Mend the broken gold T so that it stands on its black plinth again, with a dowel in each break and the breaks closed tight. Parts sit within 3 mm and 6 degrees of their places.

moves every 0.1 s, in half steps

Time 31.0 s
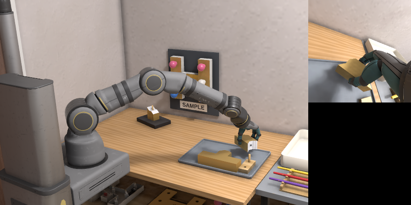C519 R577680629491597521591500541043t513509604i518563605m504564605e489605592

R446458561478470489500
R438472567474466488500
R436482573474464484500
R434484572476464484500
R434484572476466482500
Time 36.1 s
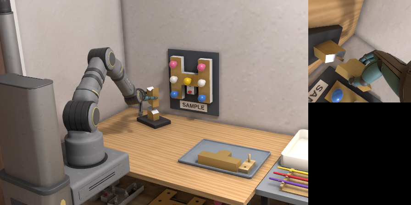C519 R483663730575526560438500578042t513509604i518563605m504564605e443593630

R498506501501500496500
R498512501
R498516501499498496500t502515499i499490499
R500518500
R501520498
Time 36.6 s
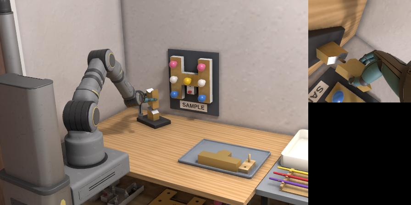C519 R483666730576524561437502578043t514508604i517563606m504564605e442595631

R501522498
R501526498
R502526499
R502522499
R502520499t499514499i500490498
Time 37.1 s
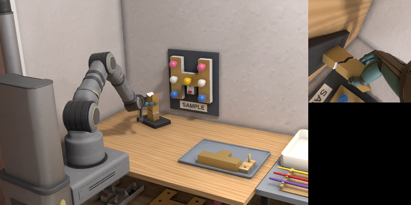C519 R483671730576524561437502578042t515509605i517564606m503564605e443598633

R502516499
R502510499
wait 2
R502502499t502511499i500493499m501496499
R502500499t501504500i500498500m500499500
Rt500499500i500501500m500501500
Rt500499500i500501500m500501500
R502500499t500498500i500502500m500502500
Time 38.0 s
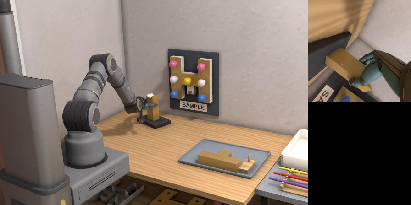C519 R483672730576524561437502578046t512507605i517566606m503566605e443600634

R501498498t500499500i500501500m500501500
R492496491t500496500i500504500m500504500
R482490482t500491500i500512500m500511500
R464484466499502502500t501493500
R458476452499504504500t501497500i501508500
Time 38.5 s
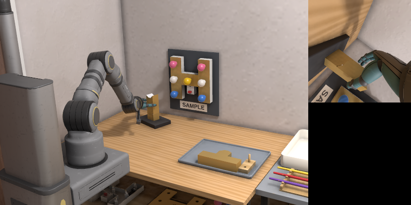C519 R480671728576524561437502578063t512500605i517576606m503575606e441597633

R486472437495514511500
R526468428489524515500i501499500m500497500
R568466429485534523500t500506500i500493500m500491500
R588468431484536524500t500511500i500490500m500488500
R597470435486538527500t500511500i500490500m500488500
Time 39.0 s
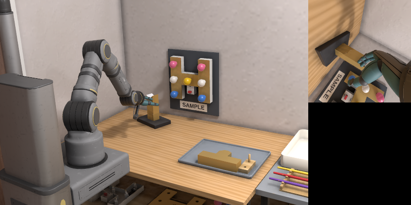C519 R487665712581539542453501588050t513507605i518571606m503568606e440585624

R601472437487536528500t500510500i500490500m500488500
R599474436489536528500t500510500i500489500m500494500
R599476434491536529500t500510500i500494500m500494500
R596478433493538529500t500509500i500493500
R596480431493538529500t500502499i500495499m500496499
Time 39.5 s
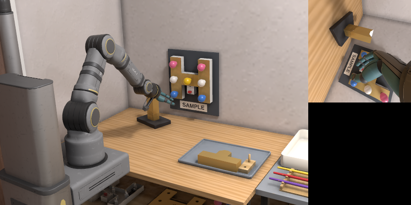C519 R508661697579559517479501598026t513520605i518559606m503558606e445579616

R595482429495538530500t500501500i500497500m500499500
R594486424497536530500t500502500
R591488421499536531500t500502500
R590492417499536531500
R589494414501536530500
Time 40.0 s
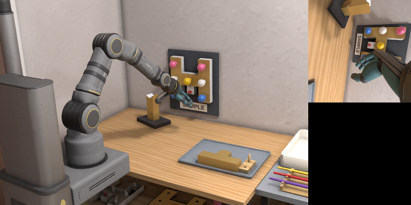C519 R527659680565576496505501600023t513522605i518557606m503557606e453577609

R588498412503536530500
R584502409506536529500
R583506406508536530500
R578510400508536530500
R578514396510538528500
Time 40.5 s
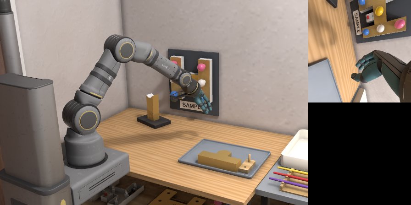C519 R545660659544588485532501595023t513522604i518557606m503557606e463578601

R575518391511536526500
R574522387513536527500e546518460
R571526384515536527500e547522456
R569526383517536526500
R568528381518536524500
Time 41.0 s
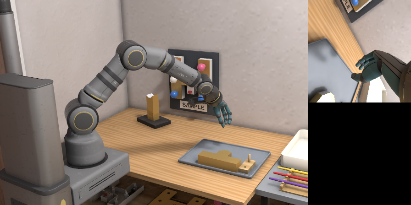C519 R559665635521597486556500583023t513522604i518557606m503557606e473582591

R568530379518536522500
R568530381518536522500
R565532384519536520500
R557536394518532518500
R548540412517526513500
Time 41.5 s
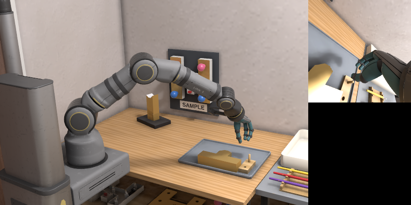C519 R573673611503600496575501566023t513522604i518557606m503557606e483591581

R532538443512518508500
R516534467507510504500
R506522487
R501512496
hold
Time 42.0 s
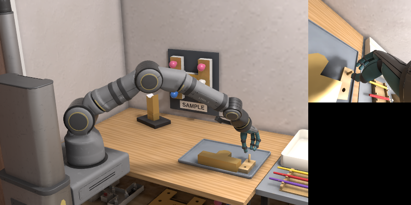C519 R576678605500600500579500561023t513522604i518557606m503557606e487597576

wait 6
R499500502
hold
hold
R499506502t500501500i500497500m500499500
R499514502t500502499i500496499
R499524502t500502500m500497500
R499530502i500497499m500499499
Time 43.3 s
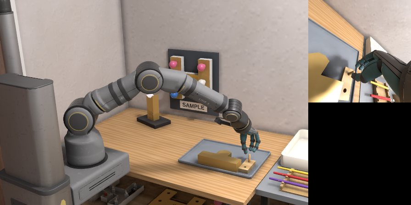C519 R576680605500600500579500561019t513523604i518553605m503556606e488598576

R498530501
R500524500t499503500i500496500m500495500
R500514500t499504500m500496500
R500506500t500504500i500496500m500496500
Rt500504500i500496500m500495500
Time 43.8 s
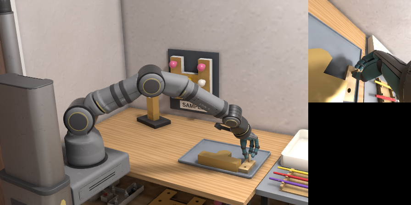C519 R576685605500600500579500561011t513527604i518549605m503551605e489600576

Rt500504500i500496500m500495500
Rt500504500i500496500m500495500
Rt500504500i500495500m500495500
Rt500505500m500495500
R500498500t500502499i500499499m500499499
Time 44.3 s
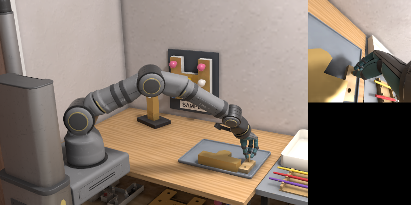C519 R575685605500600500579500561001t513531605i518544606m503545606e489600576

R500488500
R500474500
R499456502i500501500
R494444506
R482436524t500501500
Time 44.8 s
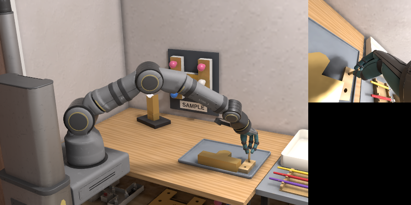C519 R575679605500600500579500561002t513531604i518545605m503546605e487597576

R467436546500498500500
R449446572500496500500
R435456589500494500500
R425468603499492502500
R421472608499492502500
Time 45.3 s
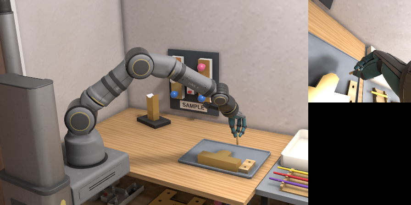C519 R565668620500600500577500563002t513531604i518545605m503546605e479585582

R421474610499492502500
R420474612500494500500
R420474612500494500500
R420474612500492500500
R421474610500492500500
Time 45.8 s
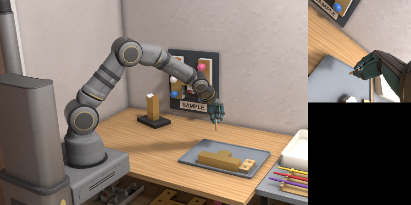C519 R549663641500600500574500567002t513531604i518545605m503546605e469578592

R421476610500492500500
R421474610500494500500
R420474612499494502500
R421474610499492502500
R421476610500492500500
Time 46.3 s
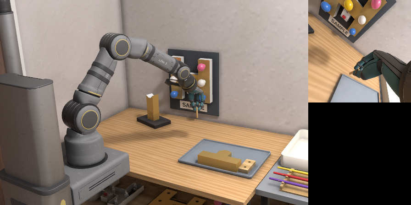C519 R530657667500600500570501571002t513531604i518545605m503546605e459576603

R421476610500492500500
R419474609500494500500
R419474609500494500500
R421474610502494501500
R421476610502492501500
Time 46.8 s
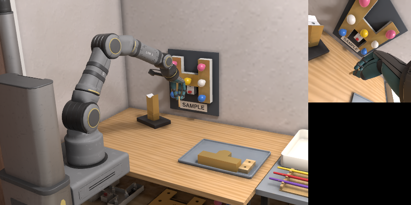C519 R513652691500600500567500575002t513531604i518545605m503546605e450578613

R421474610502492501500
R421474610501492498500
R421474610500494500500
R421476608500494500500
R424480606500492500500
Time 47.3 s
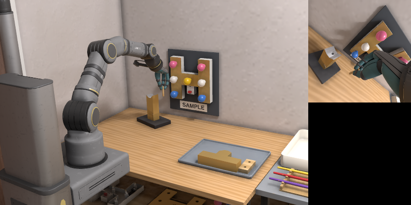C519 R495646714500600500563500578002t513531604i518545605m503546605e445586624

R429492596
R441506583502494501500
R460518557
R478522531
R492518512
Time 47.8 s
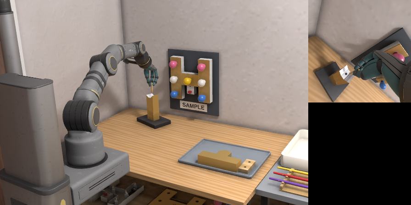C519 R484647730500600500560500580002t513531604i518545605m503546605e443600634

hold
hold
R502500499
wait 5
R502498499
R503498497
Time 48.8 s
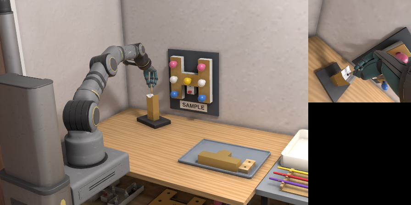C519 R483649731500600500560500580002t513531604i518545605m503546605e443601634

hold
hold
hold
R501504498
R501510498498500499500
R502516499
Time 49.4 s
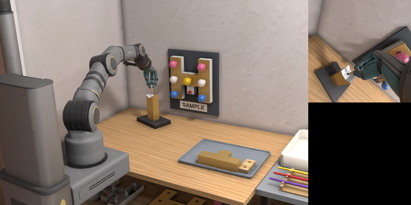C519 R483650730500600500560500580002t513531604i518545605m503546605e443600634

R502520499
R502518499
R501516498
R501514498
R502512499
